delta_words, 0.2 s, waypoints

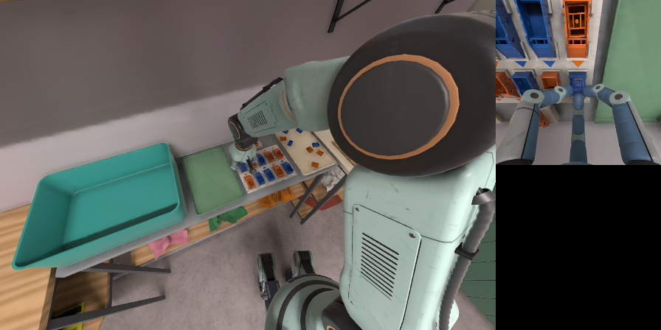R -26 551 387, -8 98 19, -99 -10 12, 10, tips 0 -19 146, 14 9 146, -3 2 145. Camera 592, 0 83 56, 100 0 0

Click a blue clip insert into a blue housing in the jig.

R left 1 away 3 tipnear 6 tipright 2 close 10t500502499i496497498m502499499
